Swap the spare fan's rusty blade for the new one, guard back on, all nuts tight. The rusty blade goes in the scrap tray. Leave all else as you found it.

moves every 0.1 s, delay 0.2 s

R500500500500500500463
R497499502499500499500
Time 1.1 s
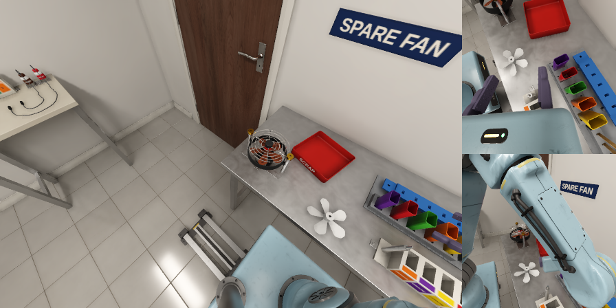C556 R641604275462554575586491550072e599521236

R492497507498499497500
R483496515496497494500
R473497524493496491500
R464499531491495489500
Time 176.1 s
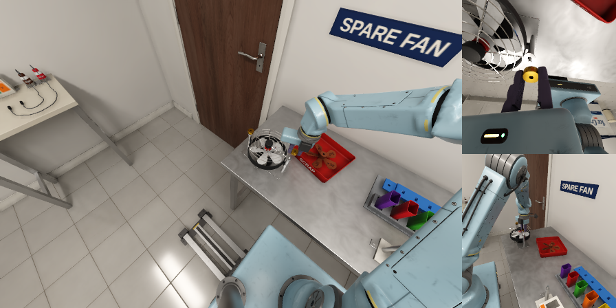C556 R566628337500600500598500478023e593532274

hold
hold
hold
hold
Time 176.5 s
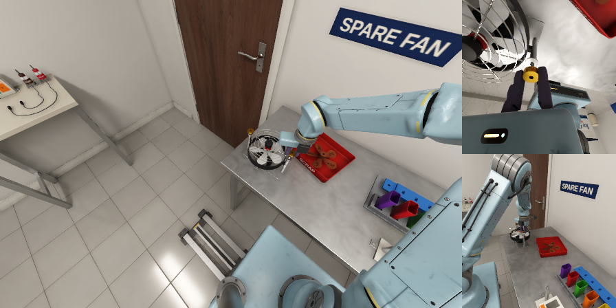C556 R566629338500600500598500480023e593533275

hold
R499502500
R499503500
R500505500
R500506499
R500506499
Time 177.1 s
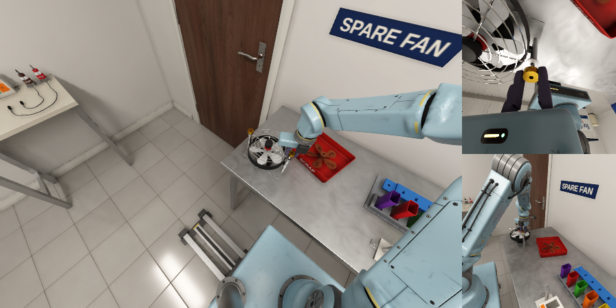C556 R565630338500600500598500480023e593534276

R500504500
hold
hold
hold
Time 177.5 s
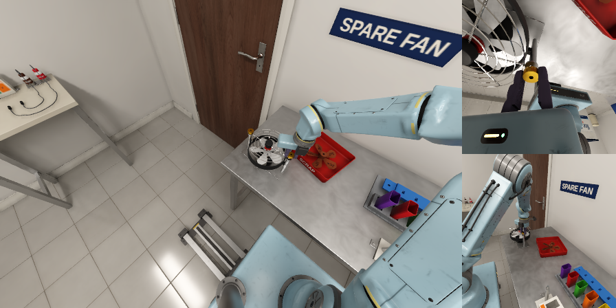C556 R565632337500600500598500480023e594534277

R500503500
R500506500500504500500
R499505499499523500500
R498502497500542500500
R497502497500551499500
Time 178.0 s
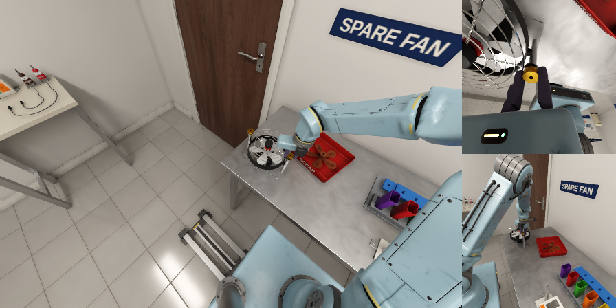C556 R565633337500600500594500466023e592534277

R496502497499555499500
R495502499500555500500
R495502500500557500500
R494502501500557500500
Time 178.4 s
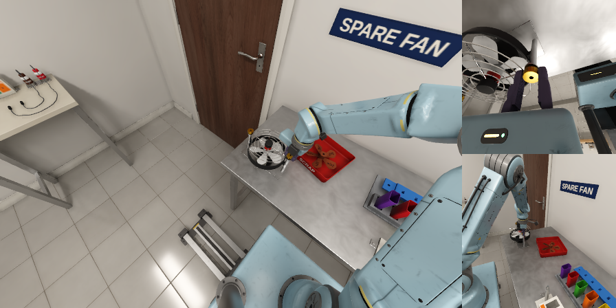C556 R564633335500600500542500409023e584531276

R494502502500557500500
R495502504499556500500
R495502505499557500500
R496502506500558500500
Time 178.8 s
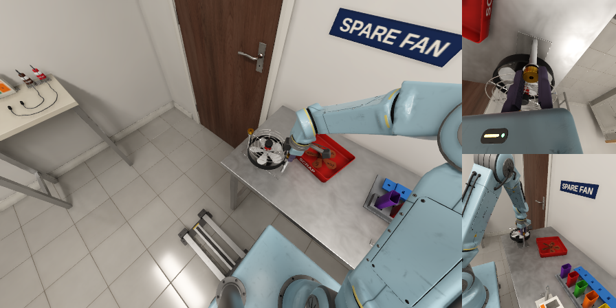C556 R561633335500600500451500413023e576528276

R497502507500557500500
R498501508500556500500
R499501508500558500500
R501501509500559501500
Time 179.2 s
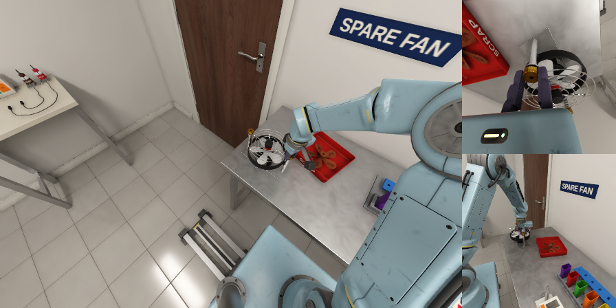C556 R560634337500600500404500471023e568528277

R502501508500560501500
R503500508500559501500
R505499507500559501500
R506498506500559500500
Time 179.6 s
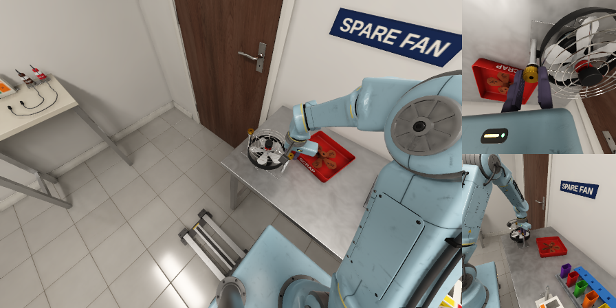C556 R560634339500600500417500556023e561528278

R506498505500559500500
R506497504500552500500
R504497503500530500500
R502497502500510500500
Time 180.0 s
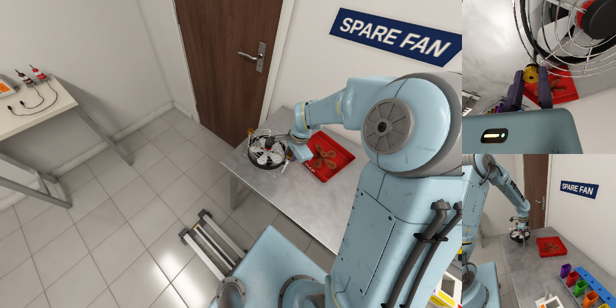C556 R562634340500600500487500599023e555529279

hold
hold
R501498504500500500510
R500499505500496500509
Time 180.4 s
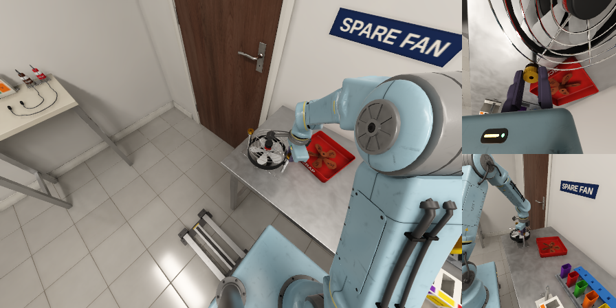C556 R562634340500600500496500600023e554529279

R497499504500475500500
R494500499500453500500
R494500496500443500500
R494501495500441500500
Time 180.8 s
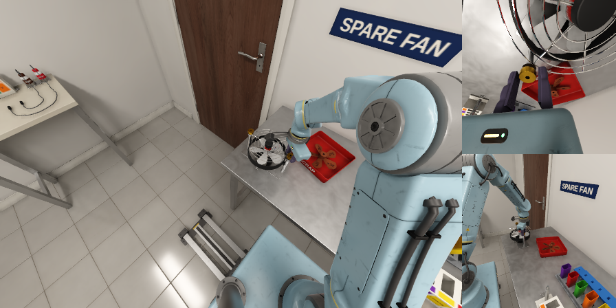C556 R561633342500600500460500592032e557529280

R494500494501440500500
R496500492501440500500
R498500492500441500500
R500500492500441500500
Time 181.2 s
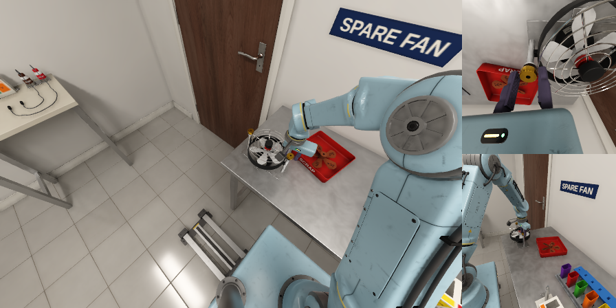C556 R559633339500600500403500526032e563528278

R502500492500444500500
R504500493501444500500
R505500494501444500500
R506500495500444500500
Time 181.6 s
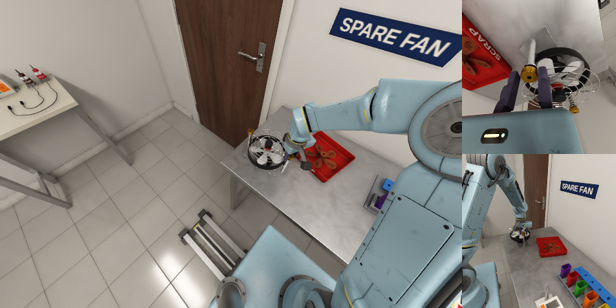C556 R560633336500600500418500442032e571528276

R506500497500445500500
R507500498500445500500
R507500499501447500500
R507500500501447500500
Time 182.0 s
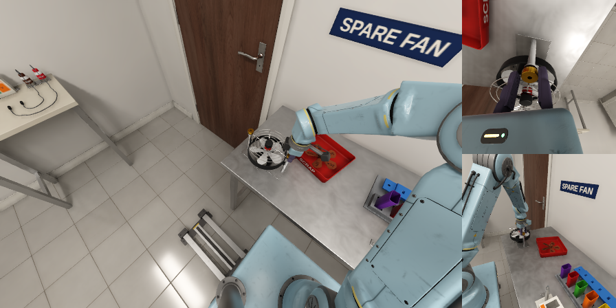C556 R562633334500600500489500401032e579529275

R507500502500447500500
R506500504500447500500
R505501505500446500500
R504500505500446500500
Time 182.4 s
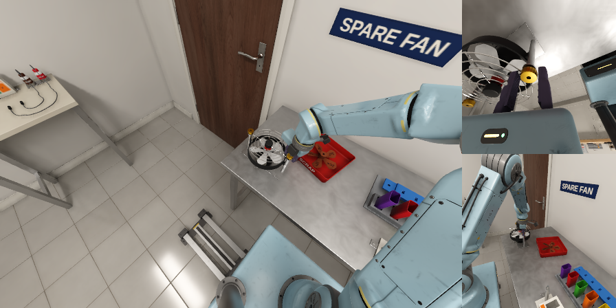C556 R565633335500600500564500423032e588531275

R504500506500448500500
R503500506500456500500
R500500505500467500468
R497500502500481500500
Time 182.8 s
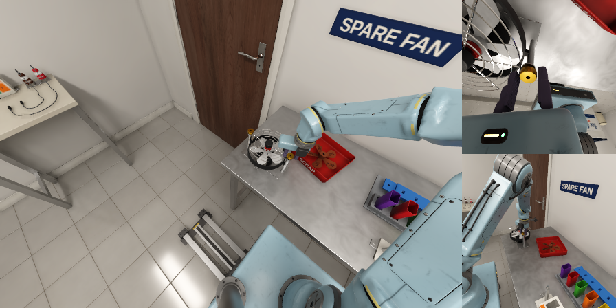C556 R567633337500600500599500488032e595535277

R497500500500498500500
R499501497500522500500
R500501495499543500500
R499501495499553500500
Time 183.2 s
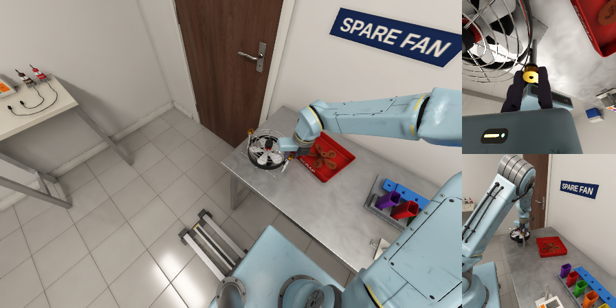C556 R565633338500600500600500492023e595536278

R498501495500555500500
R497501496500555500500
R496501497500554500500
R495501498500555500500
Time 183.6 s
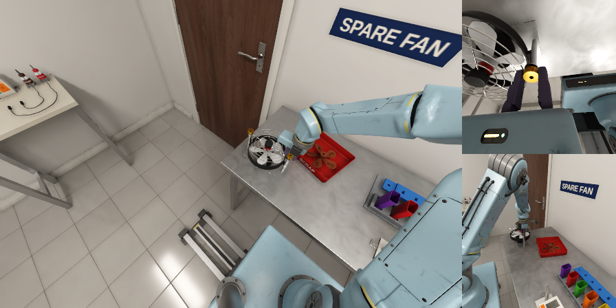C556 R564633336500600500563500423023e587532276

R495501499500554500500
R495501500499556500500
R495501502499556500500
R495501503499556500500
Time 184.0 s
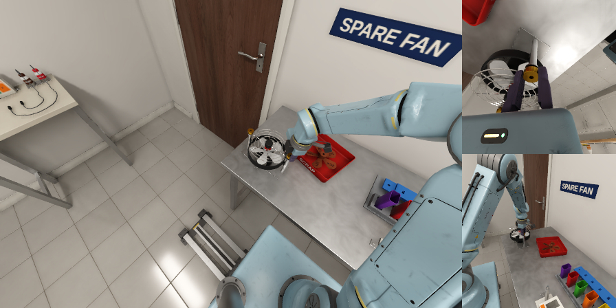C556 R562633335500600500486500401023e579529276

R496501504499556500500
R496501505499557500500
R497501506499558500500
R499501507499558500500
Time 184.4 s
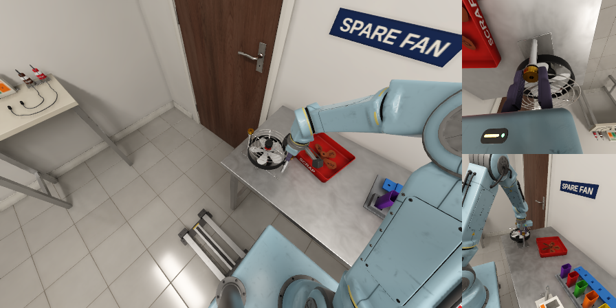C556 R560633336500600500411500455023e571528276

R500501507499558500500
R501501508500560500500
R503501507500559501500
R504501507500558501500
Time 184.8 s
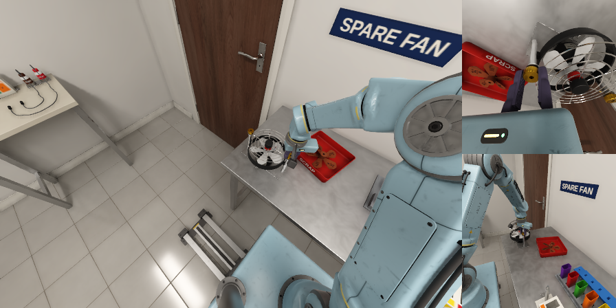C556 R560633338500600500405500530023e563528278

R505501506500558501500
R506501505500559500500
R507501503500558500500
R506501502500552501500
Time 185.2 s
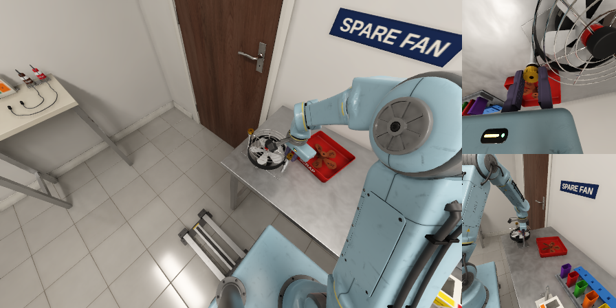C556 R562633340500600500474500597023e557529279

R504501501500532501500
R502501501
R501501501500501500500
hold
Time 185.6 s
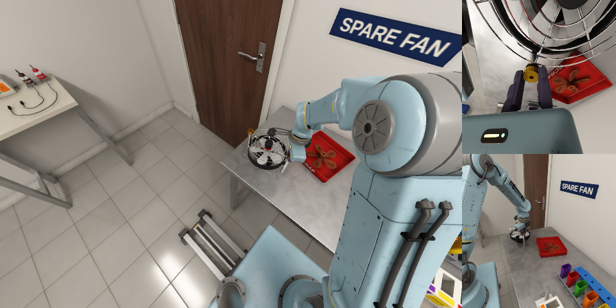C556 R563634341500600500513500599023e553529279

hold
R501501503500499500510
R501500504500495500509
R498500504500475500500
R494500500500453500500
R493500498500443500500
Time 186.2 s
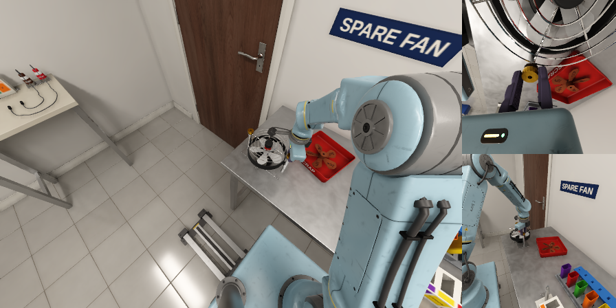C556 R563634341500600500506500600032e554529280

R493500497500440500500
R494500495501441500500
R495500493501440500500
R497500492500441500500
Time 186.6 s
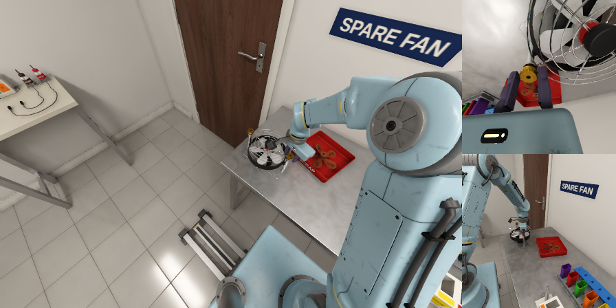C556 R560634341500600500428500570032e561528279

R498500492500441499500
R501500492501443500500
R502500492501443500500
R504500494500444500500
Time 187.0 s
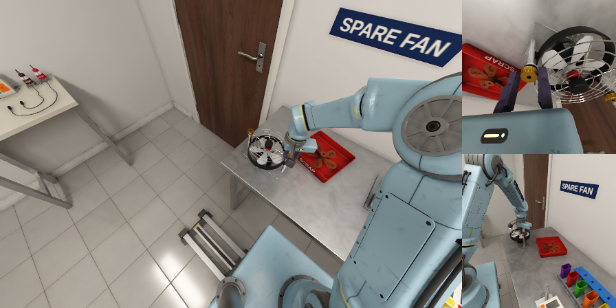C556 R559634337500600500403500477032e568528277

R504500494500444500500
R506500495500444500500
R507500496501444500500
R507501498500444500500
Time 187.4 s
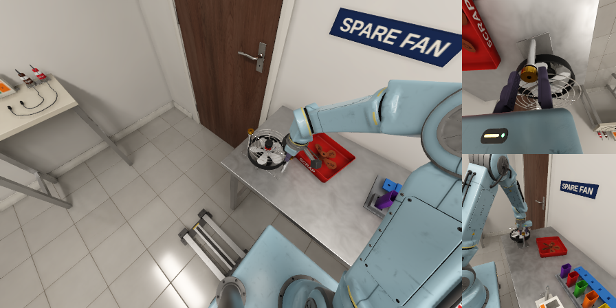C556 R561633334500600500453500412032e575528275

R508501500500445500500
R507500502500447500500
R507500502500447500500
R506500504500446500500
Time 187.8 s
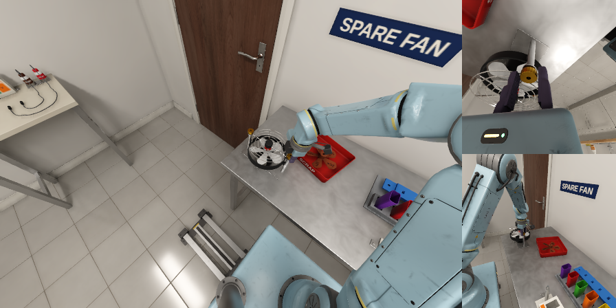C556 R564634334500600500524500403032e584530275

R505500505500446501500
R504500506500449501500
R503500505501457500500
R501500504500469500468
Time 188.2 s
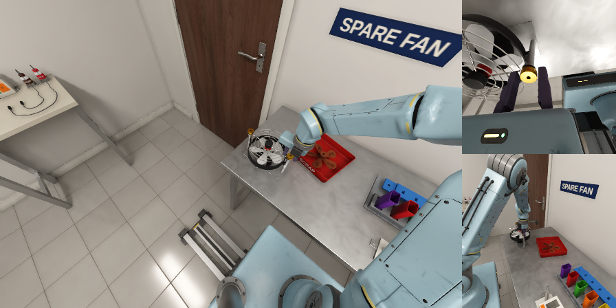C556 R566634336500600500591500459032e593534276

R498500502500484500500
R496501501500500500500
R498501498500524500500
R499501496500544500500
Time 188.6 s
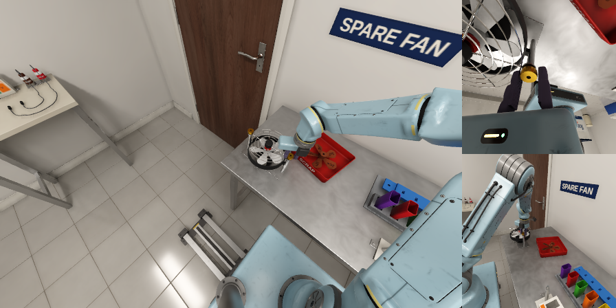C556 R566633337500600500599500486024e595535277

R498501495499552500500
R497501496499555500500
R496501497500555500500
R496501498500556500500
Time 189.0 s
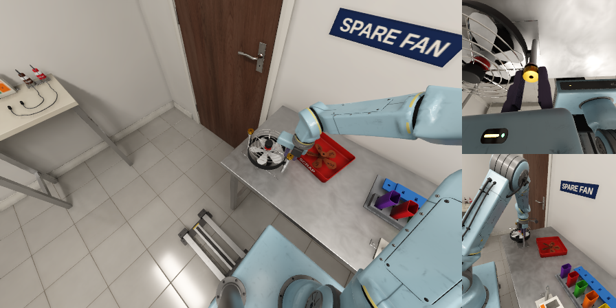C556 R564634336500600500564500423023e588532276

R495501499499556500500
R495501500499556500500
R495501501499556500500
R496501502499555500500
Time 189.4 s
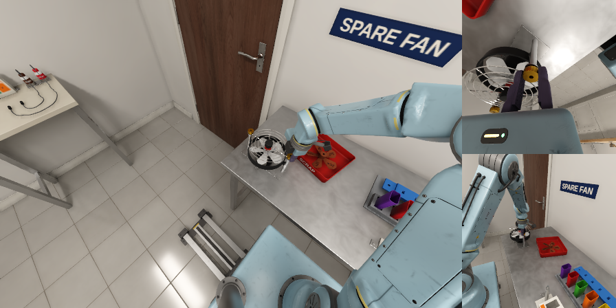C556 R562634335500600501495501400023e579529276

R496501503499555500500
R497501504499557500500
R498501505499557500500
R499501506499557501500
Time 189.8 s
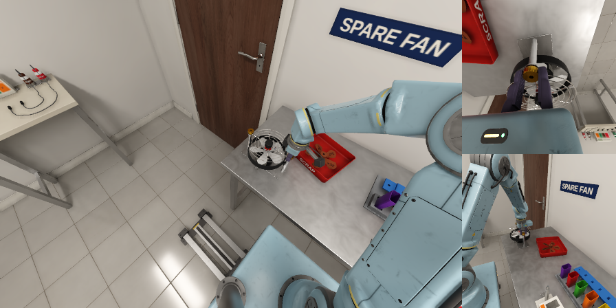C556 R560634336500600501416501446023e571528276

R500501506499557501500
R501501506499558501500
R503501506499559501500
R504501505499559501500
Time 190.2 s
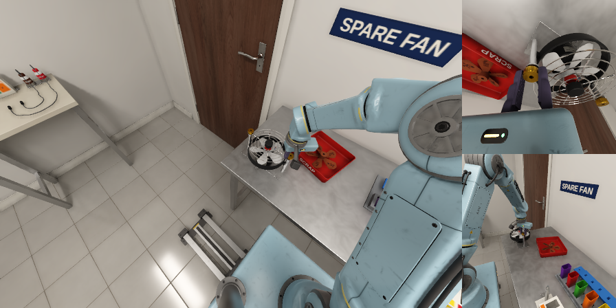C556 R560634339501600501404500530023e564528278

R505501505499558501500
R506501504499559501500
R506501503500559501500
R506501501500559500500
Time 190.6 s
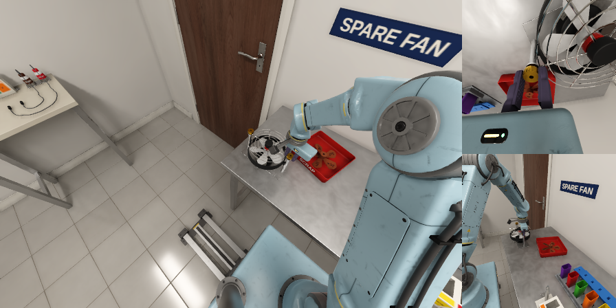C556 R561634340500600500453500588023e557529279

R506501501500550500500
R503501500500527500500
R501501501500508500500
hold
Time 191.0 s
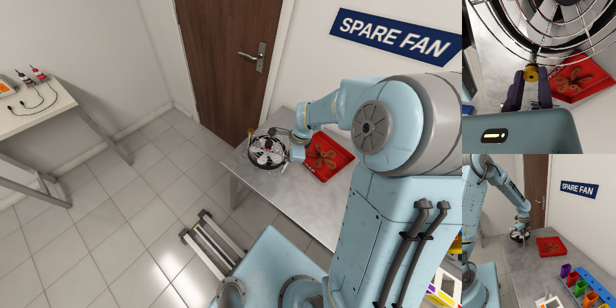C556 R563634340500600500529500596023e552529280

hold
R501500503500499500510
R501500504500495500509
R497501503500474500500
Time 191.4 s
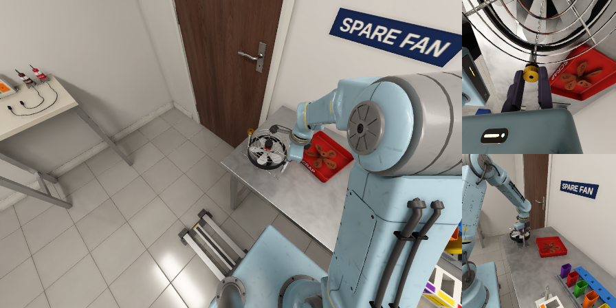C556 R564634341500600500531500595026e552529280

R493500501500452500500
R493500499500443500500
R493500497500441500500
R493500496500441500500
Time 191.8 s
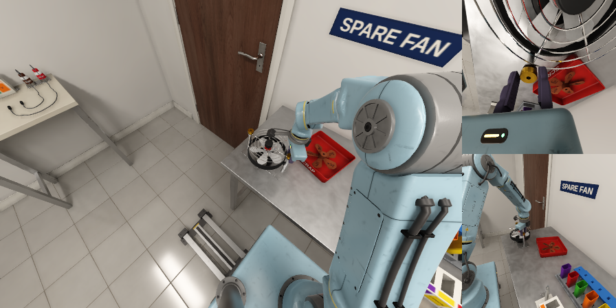C556 R562634341500600500483500599032e556529280

R494500495500440500500
R496500493501441500500
R497500492501442500500
R499500492500441500500
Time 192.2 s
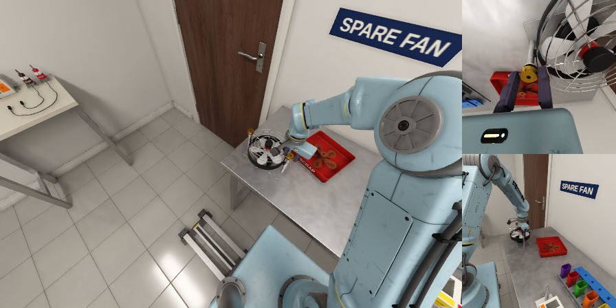C556 R559634340500600500412500548032e563528278

R501500492500442499500
R503500492501441500500
R504500493501444500500
R505500495500444500500
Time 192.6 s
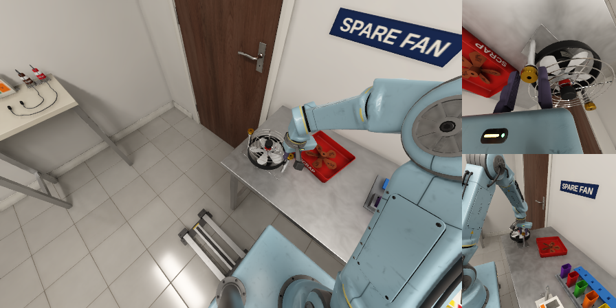C556 R559634336500600500408500462032e570528276

R505500496500444500500
R507500497500444500500
R508500498500446500500
R507500500500446500500
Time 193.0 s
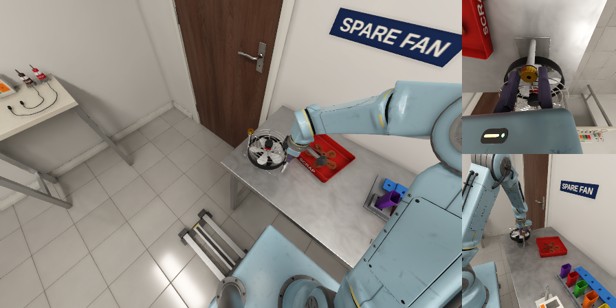C556 R561634334500600500468500405032e578528275

R507500501500446500500
R507501503500447500500
R506501505500446501500
R505500505500449501500e516507503
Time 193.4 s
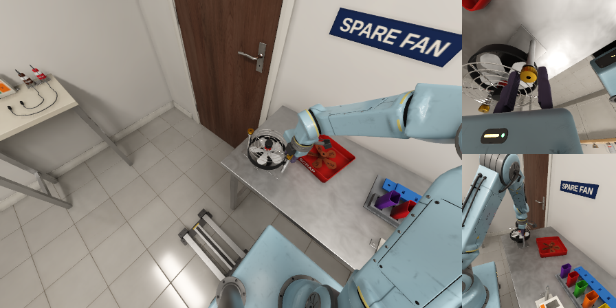C556 R564634334501600500547500412032e587531275

R504500504501459500500e511505502
R501500504501470500468
R499500503500484500500
R496500501499502500500
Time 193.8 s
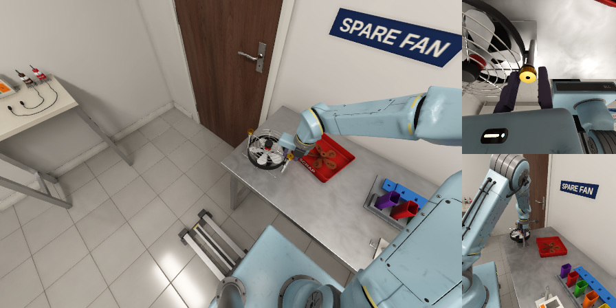C556 R566634336500600501594500466030e593534277

R497500497499527500500
R498500495500547500500
R497500495500556500500
R496500496499556500500
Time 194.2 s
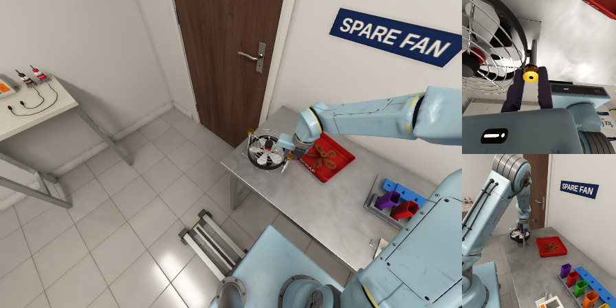C556 R565634336500600500584500446023e589533277

R495500497499557500500
R495500498499556500500
R495500500499556500500
R495500501499555500500
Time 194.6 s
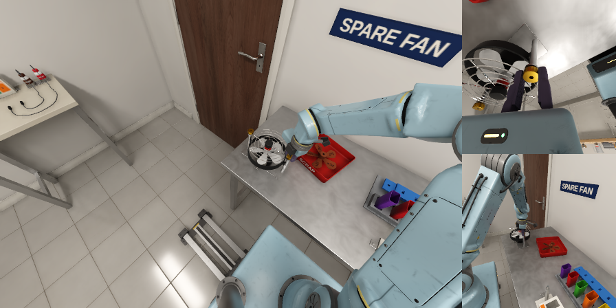C556 R563634335500600500516500401023e581529276

R495500502499556500500
R496500503499557500500
R497500504499557500500
R498500505499557500500
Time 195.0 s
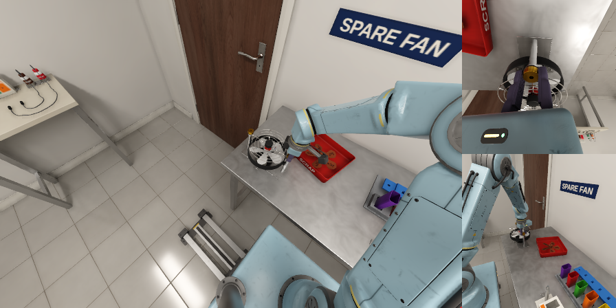C556 R561634335500600501437501423023e572528276

R499500506499557500500
R500500506499557501500
R501500506499557501500
R503500506499558501500
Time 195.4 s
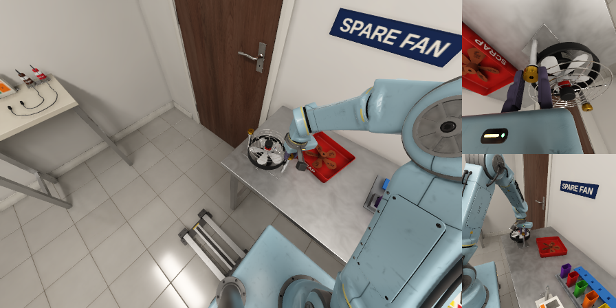C556 R560634338500600500400500509023e565528277

R504500505500558501500
R505500505500558500500
R506500504500557500500
R506500503500555501500
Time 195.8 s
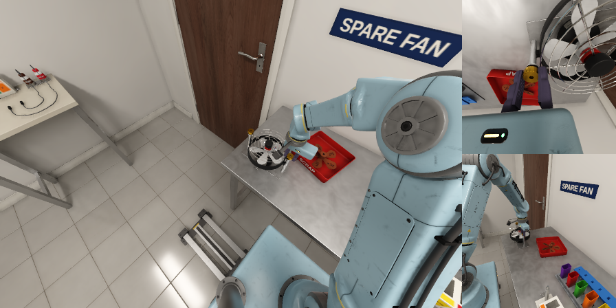C556 R561634340500600500435500576023e558529279

R505500501500538501500
R503500501500515500500
hold
hold
